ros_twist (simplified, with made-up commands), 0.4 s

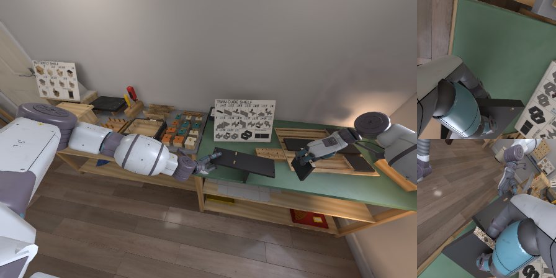R 592 -370 220, 17 5 -98, -23 97 1, 9, tips 22 41 153, 29 72 155, 5 71 155. L 619 42 123, 73 -68 -1, 1 0 100, 10, tips 21 -37 155, 30 -67 154, 6 -68 153. Base. Camera 132 14 754, 70 12 -71, 17 -99 0

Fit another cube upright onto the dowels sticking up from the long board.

right_twist: {linear: {x: 0.010, y: 0.192, z: 0.101}, angular: {x: -0.02, y: 0.01, z: -0.20}}
right_gripper: {position: 0.000}
right_thumb: {thumb_x: -0.004, thumb_y: 0.000, thumb_z: -0.003}
right_index: {index_x: 0.000, index_y: 0.000, index_z: 0.000}
right_middle: {middle_x: 0.001, middle_y: -0.004, middle_z: -0.003}
left_twist: {linear: {x: 0.000, y: 0.000, z: 0.000}, angular: {x: 0.00, y: 0.00, z: 0.00}}
left_gripper: {position: 0.000}
left_thumb: {thumb_x: 0.000, thumb_y: 0.000, thumb_z: 0.000}
left_index: {index_x: 0.000, index_y: 0.000, index_z: 0.000}
left_middle: {middle_x: 0.000, middle_y: 0.000, middle_z: 0.000}
cmd_vel: {linear: {x: 0.000, y: 0.000}, angular: {z: 0.000}}
